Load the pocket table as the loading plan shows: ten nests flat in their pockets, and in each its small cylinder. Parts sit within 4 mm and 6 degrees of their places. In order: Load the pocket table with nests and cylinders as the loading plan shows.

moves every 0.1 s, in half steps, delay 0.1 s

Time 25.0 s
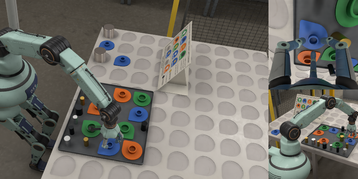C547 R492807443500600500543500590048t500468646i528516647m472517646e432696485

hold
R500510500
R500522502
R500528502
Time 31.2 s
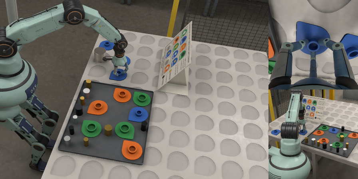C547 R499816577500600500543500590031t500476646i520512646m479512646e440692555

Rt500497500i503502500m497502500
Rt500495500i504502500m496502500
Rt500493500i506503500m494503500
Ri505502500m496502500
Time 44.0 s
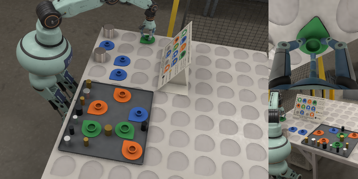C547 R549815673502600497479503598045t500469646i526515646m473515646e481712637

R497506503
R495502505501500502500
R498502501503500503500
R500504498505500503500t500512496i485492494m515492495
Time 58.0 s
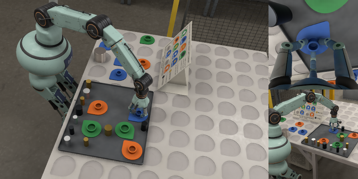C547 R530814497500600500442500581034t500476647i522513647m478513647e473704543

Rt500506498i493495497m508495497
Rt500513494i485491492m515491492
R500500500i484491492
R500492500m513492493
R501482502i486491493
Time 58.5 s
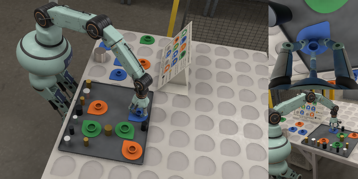C547 R530814497500600500442500581031t500477646i521512646m479512646e473704543

R501474513
R501472529
R506474553t500513494i484490492m516491492
R509480576t500515494i482489491m518490491
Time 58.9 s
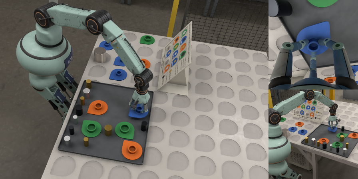C547 R531808504500600500442500581031t500477646i521512646m479512646e473696547

R512486599t500516493i480488490m520488490
R513490614m519488490
R514492626
R515494629
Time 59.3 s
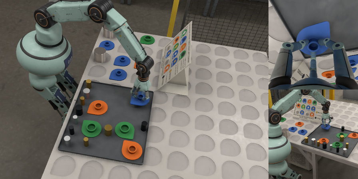C547 R533806528500600500442500581031t500477646i520512646m480512646e475686560

R516498627
R515500629
R514500626
R513498628
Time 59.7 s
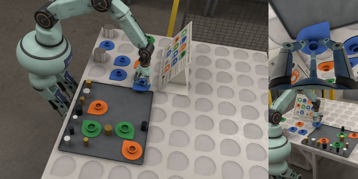C547 R536805556500600500442500581031t500477646i520512646m479512646e477681574

R514500626
R516500627
R515500629
R514500626
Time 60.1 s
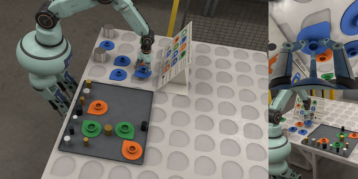C547 R539806584500600500442500581031t500477646i520512646m479512646e479679589

R514500626
R514500626
R514500626
R514504624
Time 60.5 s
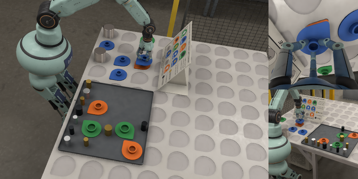C547 R541806612500600500442500581031t500477646i520512646m479512646e480682603

R513506612
R512506597
R508508580
R506510563
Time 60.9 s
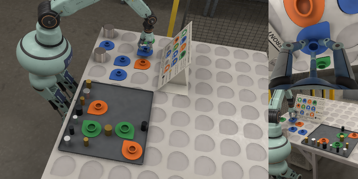C547 R543807634500600500442500581031t500477646i520512646m479512646e481687615

R505510538
R503510521
hold
hold
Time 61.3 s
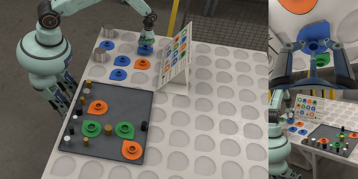C547 R544809639500600500442500581031t500477646i520512646m479512646e481690618

hold
R500500500
R500502500
R500512498497500497500
R503522497495500495500i481487490m520489490
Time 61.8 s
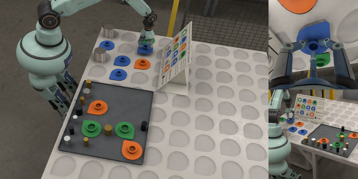C547 R544810639500600500442500581031t500477646i520512646m479512646e481690618

R500524498495500497500
R500520498
R500514500
R498508501
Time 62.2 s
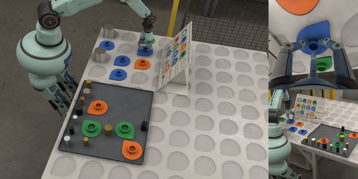C547 R544815639502600497442504581031t500477646i521512646m480512646e482693619

R495504503
R495504505502500500500
R498504501505500503500
R500504498505500503500t500513495i484491493m514491493
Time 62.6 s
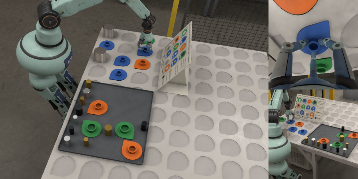C547 R544816639502600498442503581031t500477647i521511646m480512646e482694619

R500502498503500503500t500505498i494497498m505497498
Rt500499500i501501500m499501500
R502502499t500497500i503502500m497502500
Rt500496500i504503500m496503500
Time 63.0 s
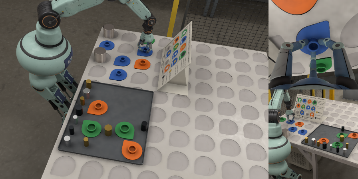C547 R544816639500600500442500581034t500475647i522512647m479513646e483694618

Rt500493500i506504500m494503500
R500500500i504503500
Rt500497500m497501500
R500498500
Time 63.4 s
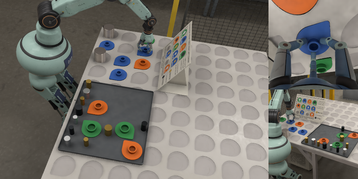C547 R544816639500600500442500581047t500469647i528516647m473516646e483695618

R499488498
R496476491
R488466471500502500500
R477460447500504500500t500495500i503502500m496502500
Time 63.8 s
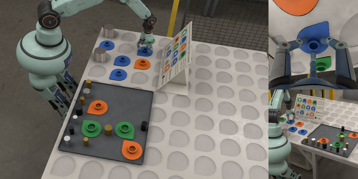C547 R543813637500600500442500581047t500469647i528516647m473516646e482690616

R466464418500506500500
R456474397500508500500i503502500
R450486388500510502500
R449494385500510502500
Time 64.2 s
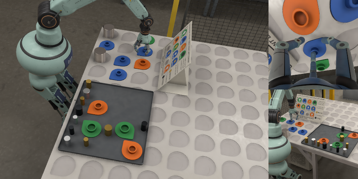C547 R535806618501600500446500584055t500464647i531518647m469518646e477677605

R447496385500510502500
R444496386500510502500
R443498384498510500500
R440498386498510500500
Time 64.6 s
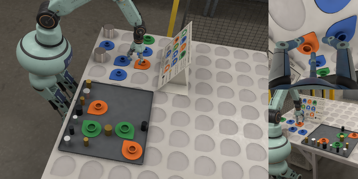C547 R524805593500600501453500588056t500464647i531518647m469518646e473670591

R440498386500510502500
R438498387500510502500
R438498389498508501500
R434498388498510501500
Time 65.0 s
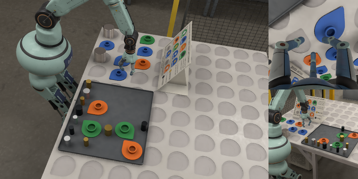C547 R511805568500600501460499591056t500464647i531518647m469518646e467666577

R433498390498510501500
R433496390500510500500
R433498390500510500500
R430498393498510501500
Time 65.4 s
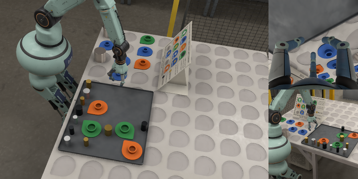C547 R497804544501600501467499594056t500464647i531518647m469518646e461664564

R429500397498510501500
R431502400498508501500
R435504407500508502500
R443504419500508502500
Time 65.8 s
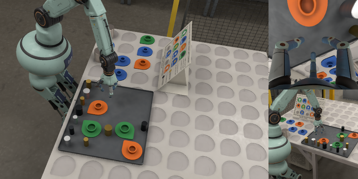C547 R482804521500600500473500596056t500464647i531518647m469518646e453665551

R455506436498506501500
R464510453498504500500
R477512468
R488510483498502501500
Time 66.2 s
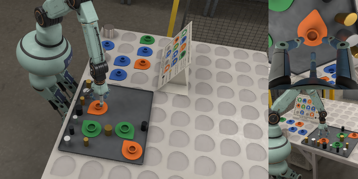C547 R473806508501600500477500597056t500464647i531518647m469518646e449667544

R496506493
hold
R500500500500500500500
hold
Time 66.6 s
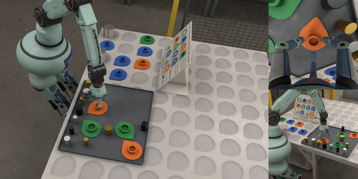C547 R472807507500600500478500597056t500464647i531518647m469518646e450668543

hold
R500510502
R500522502
R500528502
R500526500t500501500
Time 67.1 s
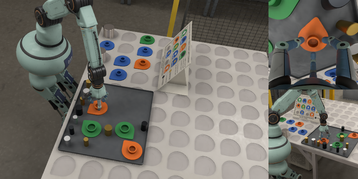C547 R472810507500600500478500597056t500464647i531518647m469518646e451670542

R500520500t500505499i494496499m506497499
R500512500t500505500i496498500m504498500
R500506500t500505500i496498500m504498500
R502502500t500504500i496498500m503498500
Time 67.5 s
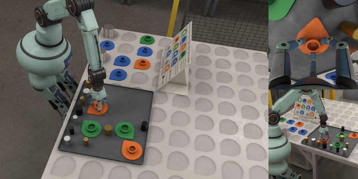C547 R472814507500600500478500597047t500468647i527516646m473516646e452673540

Rt500505500i496498500m503498500
R500500500t500505500i496498500m503498500
Rt500500501i499499500m503498500
Rt500503499i497497499m503498499
Rt500509496i489493495m511494495
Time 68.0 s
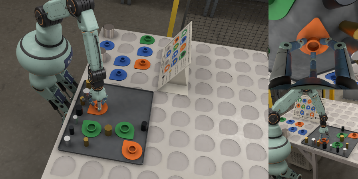C547 R472814507500600500478500597041t500471647i525515647m475514647e452673541

Rt500513495i485491494m514492494
Rt500513495i485491493m515491494
R500498500t500514495i483490492m516490493
R501492504t500515494i481489491m518489492
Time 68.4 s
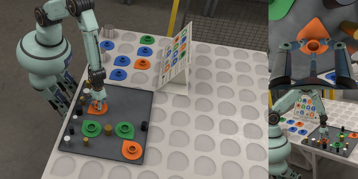C547 R472814507500600500478500597038t500473646i524514646m477514646e452673540

R504484511t500516493i480489490m518489491
R507480530
R512480552i480489491
R520480572
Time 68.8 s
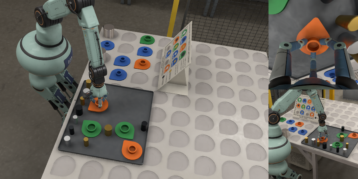C547 R473810514500600499478501598038t500474646i523514646m477514646e452669545

R526484592
R530488610
R532490620
R533492623
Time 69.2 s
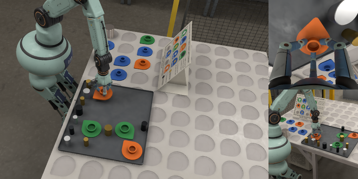C547 R479807536500600499478501597038t500474646i523514646m477514646e457663559

R535494625
R534496627
R535496625
R535496625
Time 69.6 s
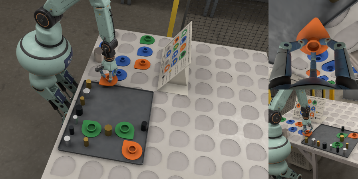C547 R486806563500600499478501597038t500474646i523514646m477514646e461660575

R535496625
R536496627
R535496625
R535498625
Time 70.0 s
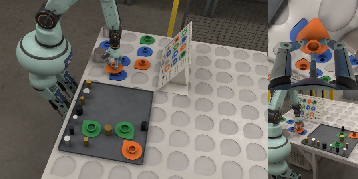C547 R493805591500600499478501597038t500474646i523514646m477514646e464660592

R535498625
R535496625
R534496627
R534498627
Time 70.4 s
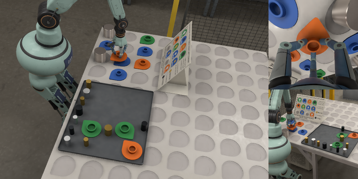C547 R500804618500600499478501597038t500474646i523514646m477514646e465663607

R534498627
R536496627
R535498623
R533500623
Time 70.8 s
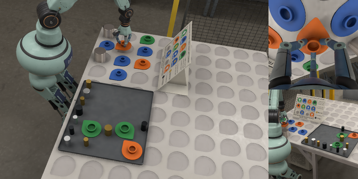C547 R507804646500600499478501597038t500474646i523514646m477514646e466668622

R532502618
R530506610
R527510597502500499500
R521514577
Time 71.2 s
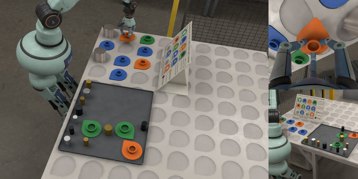C547 R513805670500600499478501597038t500474646i523514646m477514646e467678634

R515516557
R509516533
R505516515
hold
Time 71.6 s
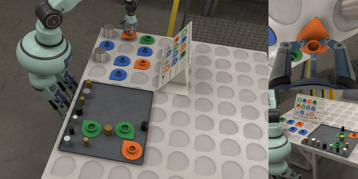C547 R515809678500600499478501597038t500474646i523514646m477514646e468684640

R500502502
R500500500
hold
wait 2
R500510498498502500500
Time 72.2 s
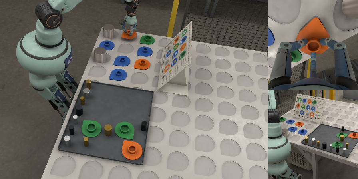C547 R515810678500600500478500597038t500474646i523514646m477514646e469684640

R500520498495504497500
R500522498495504497500
R500518500
R500514500
